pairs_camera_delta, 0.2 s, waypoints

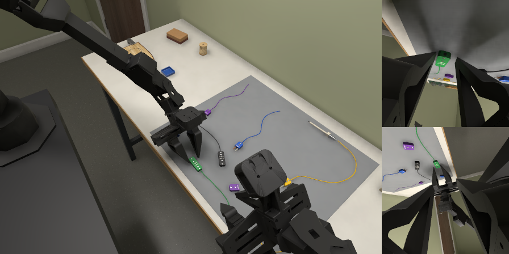R 72 131 426, -39 -5 92, -84 43 -33, 32. L 5 80 645, 40 88 26, 81 -47 35, 28. Camera 569, -1 -63 -78

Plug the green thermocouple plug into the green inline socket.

L: position x=-1 y=+0 z=+0 rotation rx=-0.1 ry=-0.3 rz=+0.1 grip=+2
